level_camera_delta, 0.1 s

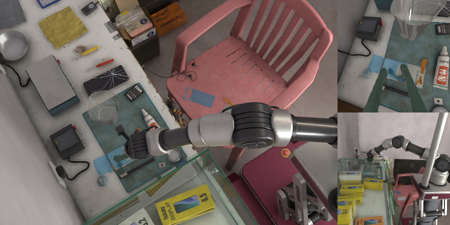R -191 1473 398, -35 92 17, 56 6 82, 41. Camera 2442, -2 94 35, 100 2 0

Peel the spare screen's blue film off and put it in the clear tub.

R486498495501483505504
